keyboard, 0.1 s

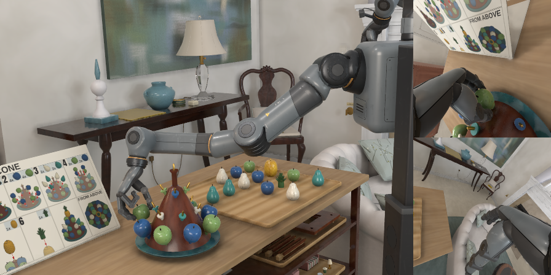R 615 139 1889, 0 100 0, -4 0 100, 96, tips 17 -13 122, 29 106 123, 6 107 125, -18 107 121. L -226 552 1414, 44 89 -14, 85 -37 37, 43, tips 17 -15 124, 26 -75 125, 6 -75 124, -13 -42 57. Base. Camera 645, -1 23 97, 100 4 0

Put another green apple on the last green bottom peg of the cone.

L> d2 f4 s1 x15
